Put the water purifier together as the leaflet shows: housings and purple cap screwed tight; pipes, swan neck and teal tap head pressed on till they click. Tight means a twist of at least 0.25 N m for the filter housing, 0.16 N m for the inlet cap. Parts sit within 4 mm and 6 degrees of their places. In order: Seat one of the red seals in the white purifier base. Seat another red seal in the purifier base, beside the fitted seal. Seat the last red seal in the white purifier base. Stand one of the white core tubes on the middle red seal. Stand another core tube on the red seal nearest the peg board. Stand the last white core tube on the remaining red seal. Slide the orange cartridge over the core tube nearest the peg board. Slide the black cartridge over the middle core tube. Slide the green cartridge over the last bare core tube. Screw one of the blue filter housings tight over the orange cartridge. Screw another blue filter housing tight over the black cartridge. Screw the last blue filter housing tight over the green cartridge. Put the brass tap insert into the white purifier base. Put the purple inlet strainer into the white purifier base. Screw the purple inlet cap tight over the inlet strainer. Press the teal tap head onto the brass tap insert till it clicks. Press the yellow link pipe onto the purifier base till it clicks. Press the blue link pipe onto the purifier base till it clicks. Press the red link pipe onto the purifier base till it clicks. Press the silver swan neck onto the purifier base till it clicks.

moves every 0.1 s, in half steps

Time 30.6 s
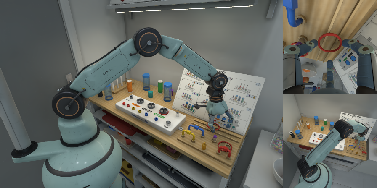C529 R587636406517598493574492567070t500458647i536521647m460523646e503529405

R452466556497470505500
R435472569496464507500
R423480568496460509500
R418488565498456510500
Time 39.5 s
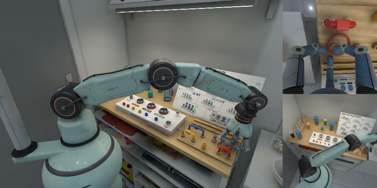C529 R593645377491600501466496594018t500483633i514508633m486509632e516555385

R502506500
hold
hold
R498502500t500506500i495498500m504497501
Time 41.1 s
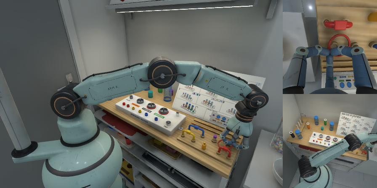C529 R593642377492600502466496594003t500491632i508505632m492504632e515553385

R500482500
hold
R500496500
Rt500501499
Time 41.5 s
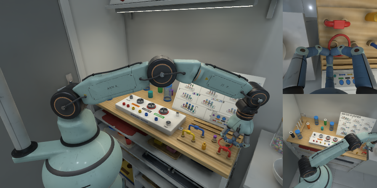C529 R593639377492600502466496594003t500491632i508505632m492504632e515551385

hold
R502500500m503500498
R511498506500502500500i496498497
R523494517500510500500
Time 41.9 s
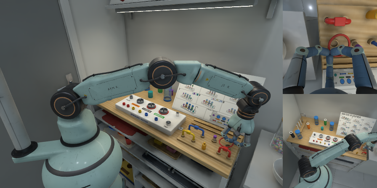C529 R595639378492600502467496594002t500491632i508505632m492504632e516553385

R533494537500526500500
R534494556500538500500t500502499
R525498560500538502500
R513500558500530502500e509584518
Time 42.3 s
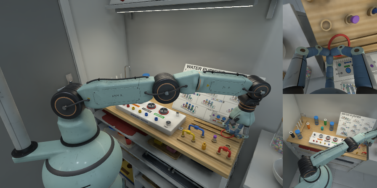C529 R601638389492600503492497600002t500491632i508505632m492504632e519570388

R505506544502522500500i495497497e501562515
R502516523e501528506
R499526504e498498502
R500522500500500500500e502494502
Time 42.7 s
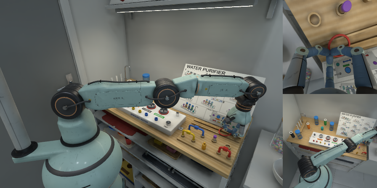C529 R601642394492600504500496600002t500491632i508505632m492504632e519577390

R500516500e500500502
R500514500t500501499i496498497
R502508502
R500508500
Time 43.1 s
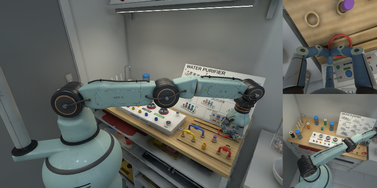C529 R601644394492600504499496600002t500491632i508505632m492504632e519577390

hold
R500500498
hold
hold
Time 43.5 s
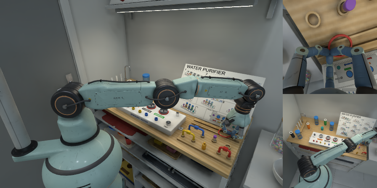C529 R601644394492600504500496600002t500491632i508505632m492504632e519578390

R500498500i497498498m502500499
Rt500501500i499499499m501500500
R500498500t500499500i501500500m499500500
R500498500t500497500i503502500m497502500
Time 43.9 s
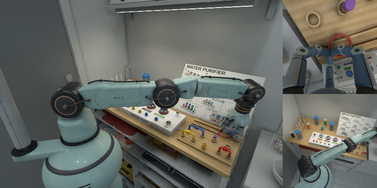C529 R601644394492600504500496600004t500490632i509505632m491504632e519577390

R500486500t500494500i504503500m495503500
R500474500500502500500t500484501i514508500m487508500
R500472502498514498500t500484500i514508500m486509500
R497476504495528493500t500488500
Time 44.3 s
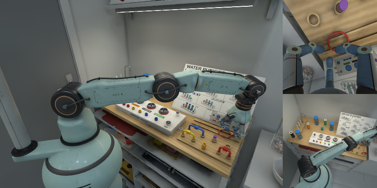C529 R602639394494600503507497600032t500475633i521512632m480511632e519571391

R495474505496534491500t500495500m494504501
R493474505495548485500
R493478507494568478500
R488480508496574479500
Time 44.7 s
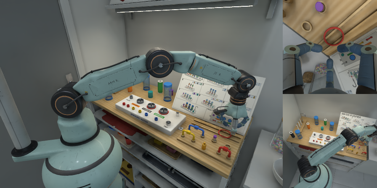C529 R600634395507600499547497588040t500472633i524514632m476514633e514547395

R488484508498566479500
R493486505499548484500
R495490505502528490500
R497494504501514496500
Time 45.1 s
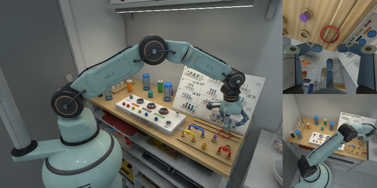C529 R599631396517598495572491569040t500472633i524514632m476514633e508535398

R498498502
hold
hold
R500506500t500498500i501501500m498501500
R500514500t500494504i511507511m488507511
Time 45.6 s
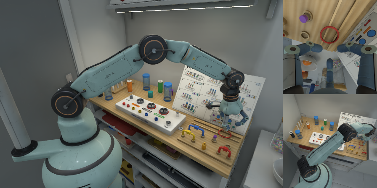C529 R599632397517598495572491569040t500472633i525514632m476514633e508535399

R498522500t500486512i515509514m484509514
R496526499t500484513i514508512
R498528500
R500526500
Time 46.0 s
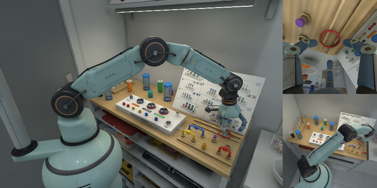C529 R598637396517598495572492569075t500456646i540523646m460523646e509537399

R500524500
R502522498
R502514498
R502508498
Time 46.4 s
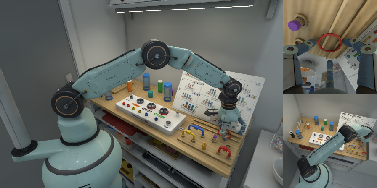C529 R599642396517598495572492569077t500454647i541523646m460523647e510540399

R500504500
R500502500
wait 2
Rt500505500i495497500
hold
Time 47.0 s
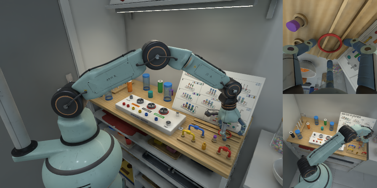C529 R599642396517598495572491569077t500454647i541523646m460523647e511540399

Rt500504500
hold
hold
hold
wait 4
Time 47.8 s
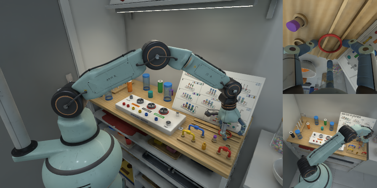C529 R599642396517598495572491569071t500458647i536521647m460523647e511540399

R500496500
R500486500
R495476503500498500500
R480470518500492502500
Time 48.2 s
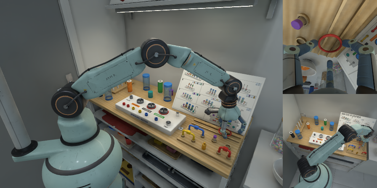C529 R598639397517598495571492570071t500458647i536521647m460523647e510538399

R462466535499484504500
R442470554497478504500
R425474569497472505500
R416480573497470505500t500501500
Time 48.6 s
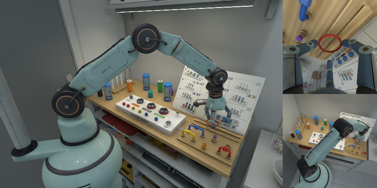C529 R584632410515599496558495582071t500458647i536521647m460523647e502526405

R410486574498468508500
R408490573498468508500
R408492571498466508500i499499500
R409494569498466508500
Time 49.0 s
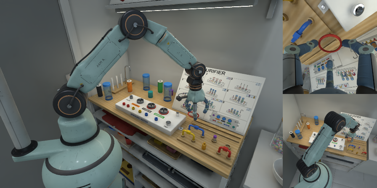C529 R564630426511599498535498594070t500459647i536521647m460523647e490515413

R407494569499466506500
R409496569499466506500
R409496569499466506500
R408496571500468508500
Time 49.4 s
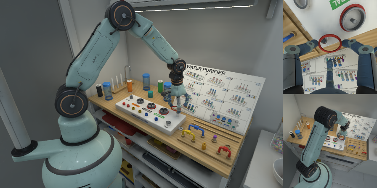C529 R543629441508600499510500599070t500459647i536521647m460523647e479508420

R409496569501470506500
R406498571501470506500i500500501
R406500573501470506500i500501500
R406500573501472504500i499500500
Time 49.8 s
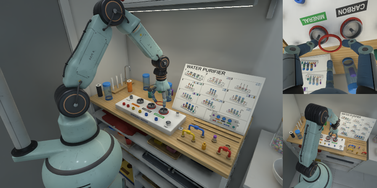C529 R525629455505600501490500599070t500459647i536521647m460523647e468504426

R406500571501476504500i500500499
R404504573501480504500i500499500
R408506571501482504500i500499500
R420506562501486504500
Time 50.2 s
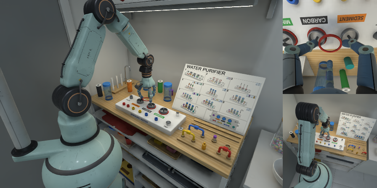C529 R502629473503600501472499596070t500459647i536521647m460523647e458502432

R433506552502490502500
R454506536
R473504523502498502500
R488502510
